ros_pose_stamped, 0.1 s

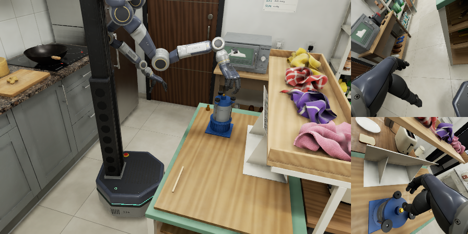R 621 -233 1073, 0 0 -100, 59 -80 0, 33, tips 15 23 124, 23 70 125, 6 70 125, -10 40 66, -21 39 59. L 191 289 797, 0 0 -100, -96 -29 0, 96, tips 15 12 123, 21 -106 124, 4 -106 125, -13 -107 122, -28 -104 102. Base. Camera 370 -1440 1655, -2 85 -53, 100 4 2
right_pose: {position: {x: 0.6206, y: -0.2327, z: 1.0735}, orientation: {x: 0.950, y: 0.312, z: -0.002, w: 0.002}}
right_gripper: {position: 0.0327}
right_thumb: {thumb_x: 0.0146, thumb_y: 0.0227, thumb_z: 0.1245}
right_index: {index_x: 0.0234, index_y: 0.0703, index_z: 0.1251}
right_middle: {middle_x: 0.0062, middle_y: 0.0705, middle_z: 0.1250}
right_ring: {ring_x: -0.0095, ring_y: 0.0403, ring_z: 0.0655}
right_little: {little_x: -0.0215, little_y: 0.0393, little_z: 0.0595}
left_pose: {position: {x: 0.1908, y: 0.2891, z: 0.7969}, orientation: {x: 0.805, y: -0.594, z: 0.000, w: 0.001}}
left_gripper: {position: 0.0960}
left_thumb: {thumb_x: 0.0150, thumb_y: 0.0120, thumb_z: 0.1231}
left_index: {index_x: 0.0211, index_y: -0.1057, index_z: 0.1242}
left_middle: {middle_x: 0.0040, middle_y: -0.1062, middle_z: 0.1253}
left_ring: {ring_x: -0.0126, ring_y: -0.1069, ring_z: 0.1215}
left_little: {little_x: -0.0282, little_y: -0.1044, little_z: 0.1022}
base: {forward: 0.0000, left: 0.0000, turn_left: 0.000}

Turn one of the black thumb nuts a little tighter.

right_pose: {position: {x: 0.6276, y: -0.2313, z: 1.0698}, orientation: {x: 0.924, y: 0.382, z: 0.002, w: 0.000}}
right_gripper: {position: 0.0326}
right_thumb: {thumb_x: 0.0148, thumb_y: 0.0228, thumb_z: 0.1245}
right_index: {index_x: 0.0233, index_y: 0.0701, index_z: 0.1251}
right_middle: {middle_x: 0.0062, middle_y: 0.0706, middle_z: 0.1250}
right_ring: {ring_x: -0.0095, ring_y: 0.0403, ring_z: 0.0656}
right_little: {little_x: -0.0213, little_y: 0.0393, little_z: 0.0596}
left_pose: {position: {x: 0.1908, y: 0.2890, z: 0.7969}, orientation: {x: 0.805, y: -0.594, z: 0.001, w: 0.001}}
